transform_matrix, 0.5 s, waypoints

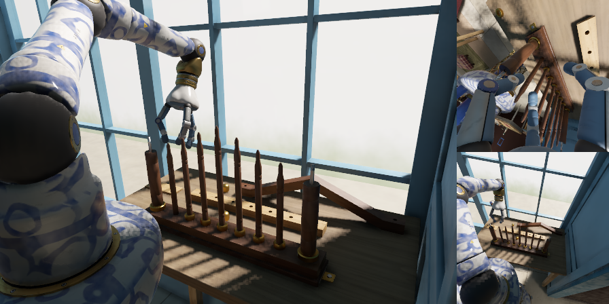R 485 157 224, -46 -4 -89, 49 -84 -22, 59, tips 0 -25 147, 55 32 147, -20 12 146. Base. Camera -115 -400 473, 79 51 -34, 53 -85 -4
matrix: 0.736 0.494 -0.463 0.485 0.540 -0.841 -0.039 0.157 -0.409 -0.221 -0.885 0.224; gripper: 0.059; thumb: 0.000 -0.025 0.147; index: 0.055 0.032 0.147; middle: -0.020 0.012 0.146
base: 0.000 0.000 0.000

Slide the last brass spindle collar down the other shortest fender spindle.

matrix: 0.848 0.514 -0.127 0.446 0.516 -0.856 -0.017 0.274 -0.118 -0.051 -0.992 0.205
